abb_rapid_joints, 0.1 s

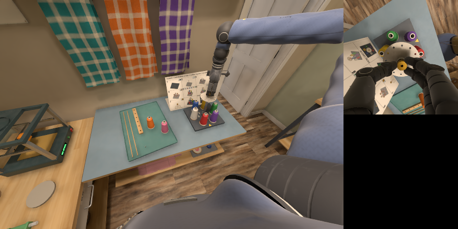R joints 125 62 -128 107 -79 13 -16, 691 -505 267, 0 0 -100, -84 54 1, 15, tips 0 -19 176, 15 18 177, -15 19 178. Torso joints 774. Base. Camera 132 -35 760, 65 -21 -73, -31 -95 0
MoveAbsJ [125.1,61.6,-128.4,106.9,-79.1,13.1,-16.5], vmax, fine, tool0;
g_MoveTo 15.4;
Set_thumb [0.0,-19.4,176.2];
Set_index [15.2,17.9,177.3];
Set_middle [-15.2,19.0,177.6];
Set_torso [774.4];
Set_base [0.0,0.0,0.0];

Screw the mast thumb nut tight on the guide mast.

MoveAbsJ [124.4,61.8,-127.4,106.9,-79.5,12.9,7.0], vmax, fine, tool0;
g_MoveTo 0.6;
Set_thumb [0.0,-15.2,175.2];
Set_index [15.2,16.9,176.3];
Set_middle [-15.2,17.1,176.8];
